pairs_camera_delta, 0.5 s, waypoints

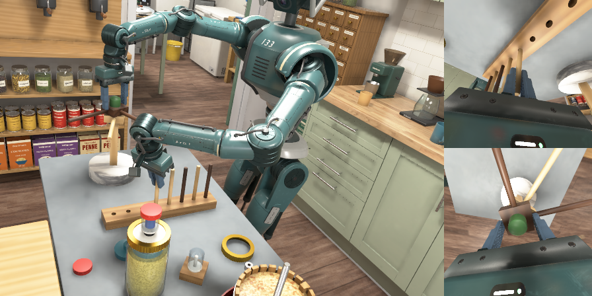R -340 -142 1142, -15 87 47, -61 29 -74, 59. L -187 100 1054, 3 71 70, -84 -36 41, 11. Base. Camera 1518, 16 -87 -46

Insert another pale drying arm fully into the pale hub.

R: position x=+1 y=-1 z=-1 rotation rx=+0.1 ry=-0.1 rz=-0.1 grip=-10 | L: position x=+7 y=-41 z=-18 rotation rx=-2.4 ry=-0.5 rz=+3.8 grip=-11 | base forward=+0 left=+0 turn_left=+0.0
